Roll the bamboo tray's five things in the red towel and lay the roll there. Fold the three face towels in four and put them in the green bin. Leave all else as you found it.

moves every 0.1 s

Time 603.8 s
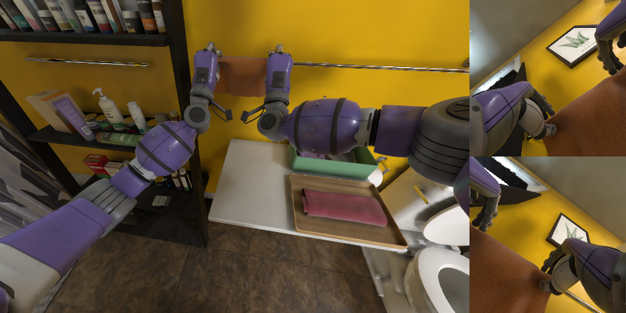C544 R530533385515504599501400504015t515530625i524560627m506561626r490540566e576532289 L487533391515503599500600497015t515471625i524441627m506440626r490460566e431578290 E509545

Rt500507499i500492499m500494499 Lt500493500i499505499m500506500
Rt500504499i499496499m500492499 Lt500492499i499504498m500506499
R500502501500500500500m500492498 Lt500496499m500507499
Rt500509498i498492498m499495498 Lt501493498i499507498m500503498
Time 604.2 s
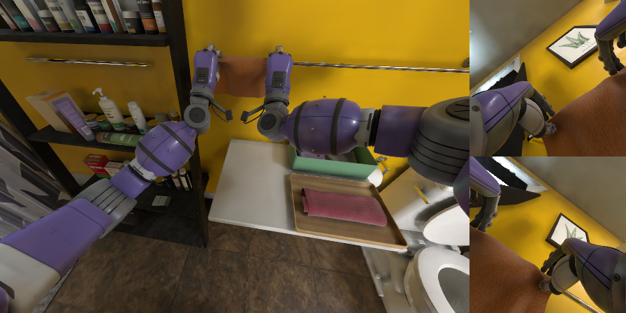C544 R530533385515503599501400503014t515530625i524559627m507559628r490540566e576532290 L487533391515503599500600497013t515471626i524443626m507443627r490460566e431578290 E509545

R500502502t501513497i499490497m499494496r500500498 Lt501488497i499509498m499505497r500500499
Rt501517495i498488496m499492495r500500497 Lt501484496i498510497m499507496r500500497
Lt501483495i497511497m499507497
Rr500500497 Lr500500497
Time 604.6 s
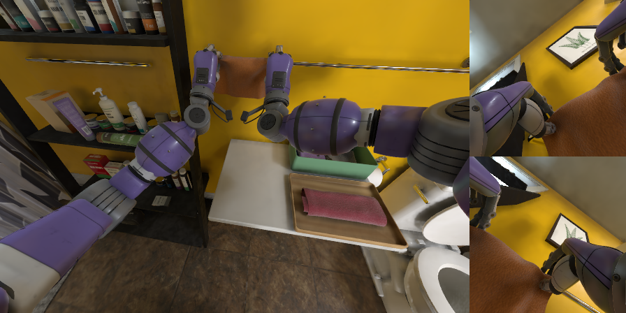C544 R530533385515503599501400503012t515531625i524557627m506558626r490540563e576532290 L487533391515503599500600497008t514468625i524445627m506445625r490460563e431578290 E509545

Rt501518494i498489496m499492496r500500497 Lt502482494i498510496m500506497r500500497
Rt502521493i497487496m499490496 L500502504t503480493i498511495m500507496r500500497
R501502503t502521493i497488496r500500497 Lt503481494i498510496m500507497r500500497
R501502503 L500502504r500499497
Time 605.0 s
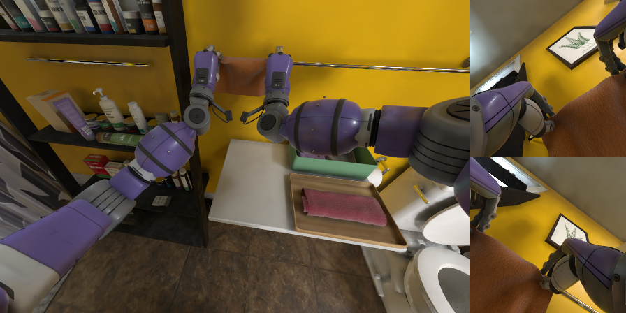C544 R531532390515503599501400503005t515534624i523553626m506556625r490541559e577532296 L488532397516503599500600497001t514464624i524447626m506447624r490460560e431577297 E509545

R501503503r500501497 L500502503
R501502502 L500502502r500499498
R501502501 L500501501i497510496r500499498
R501502500m500492496r499501499 L500501500
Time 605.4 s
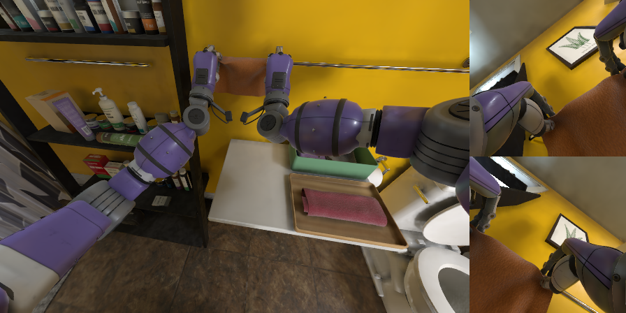C544 R530533384515503599501400503005t515535624i523553626m506556625r490542557e577532289 L487533390515503599499600497001t515463624i524447626m507446625r490458557e431578289 E509545

R501502499e500497500 L499501499r500499499
R500502498r500501499 L499501499r500499499
R500502498t501518494r500501499 L499501498
R500502498 L500501498t502484494
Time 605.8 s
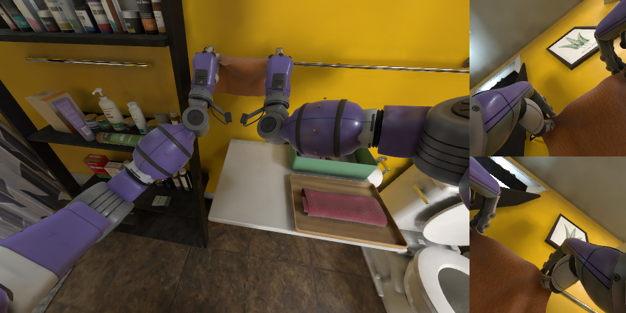C544 R530534382515504599501400504003t515536624i523553626m506554624r490543556e577531289 L486533389515503599499600497001t515463624i524447626m507446625r490457556e430579288 E509545

R500500498 L500500497
R499500497i498490496 L500500496
R499499495 L499500495i497510496
R499499493 L498499494
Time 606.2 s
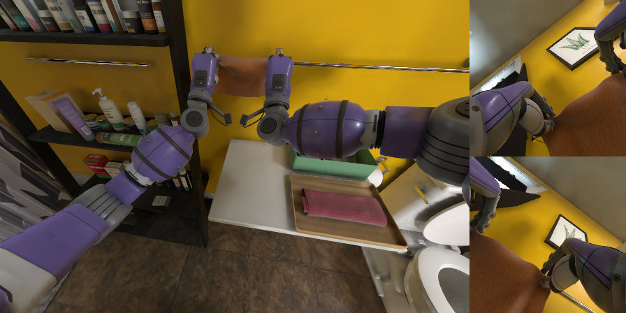C544 R530534381515504599501400504003t515536624i524553626m506554624r490543555e578531289 L486533387515503599499600497001t515463624i524447626m507446625r490457556e429579287 E509545

R499498492 L498498492
R499499492 L499498491
R499499492 L499499492
R499499493 L499500494
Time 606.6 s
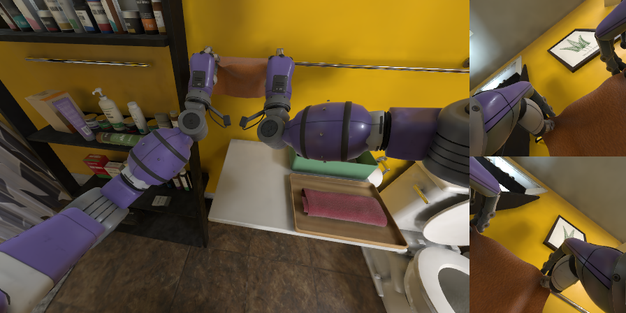C544 R529533377515504599501400504003t516536624i524553626m506555624r490543555e580531288 L486533384515503599499600497001t515463624i524447626m507446625r490457556e428580286 E509545

R499499496 L499500496
hold
R500500499
L500500500
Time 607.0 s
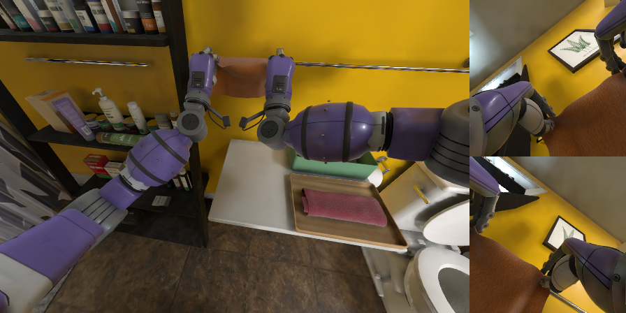C544 R529533376515504599501400504003t516536624i524553626m506555624r490543555e580531288 L485533383515503599499600497001t515463624i524447626m507446625r490457556e427581285 E509545

R500500500
hold
hold
hold
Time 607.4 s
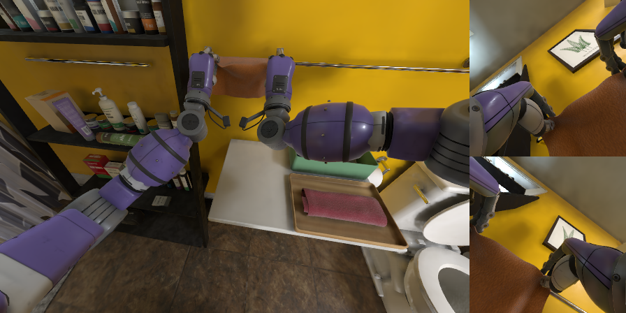C544 R529533376515504599501400504003t516536624i524553626m506555624r490543555e580531288 L485533383515503599499600497001t515463624i524447626m507446625r490457556e427581285 E509545

hold
hold
hold
hold
hold
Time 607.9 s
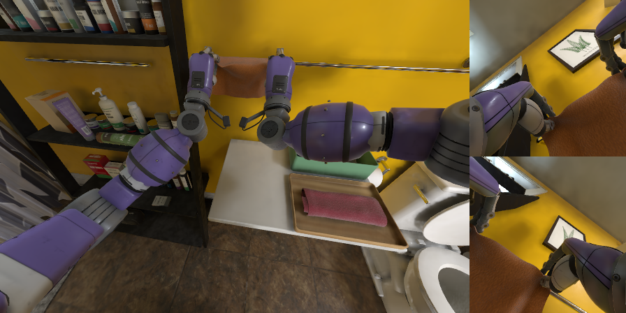C544 R529533376515504599501400504003t516536624i524553626m506555624r490543555e580531288 L485533383515503599499600497001t515463624i524447626m507446625r490457556e427581285 E509545

hold
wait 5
R500500498t501518493m499493497 L500499498499500500500t502483494m499508496
R499499496499500500500t501519493i498489496m499492497 L500499496498500500500t502482494i497511496
R499497494497500500500e504492498 L499497494497500500500
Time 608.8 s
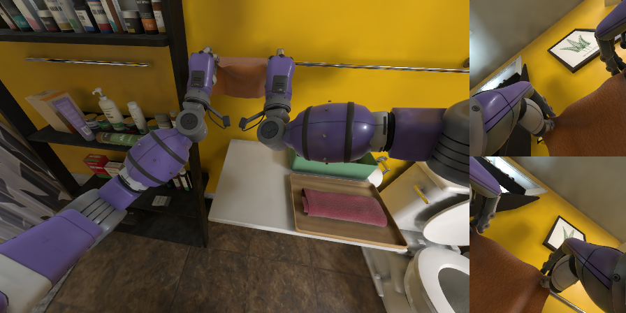C544 R529533375515505599501400505002t516536624i525552626m506554625r490543555e581531287 L485532382515505599499600495001t514463624i524448626m506447625r490457556e427581285 E509545

R499496491496500500500 L498496491496500501500
R498495488495500501500 L497495488495500501500m499509496
R498495486494500501500t501520493i496490496m500492496 L498495486494500501500t503481493
R498494485493500501500 L498495485493500501500i497511495e485490501
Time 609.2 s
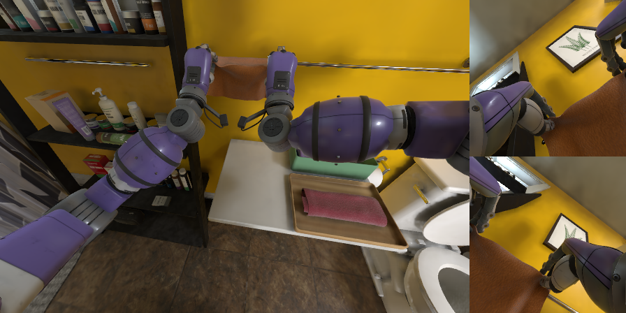C544 R528531370515513598502401513002t516536625i524552626m506554625r490543555e584527286 L484531377515513598498599487001t514463624i524448626m506447625r490457556e422579284 E509545

R498495485492500501500 L498495485493500501500
R498497484492500501500e508491495 L498497484492500501500
R499499484492500502500e505490496 L498499484491500502500
R498502484490500502500 L498502484490500502500
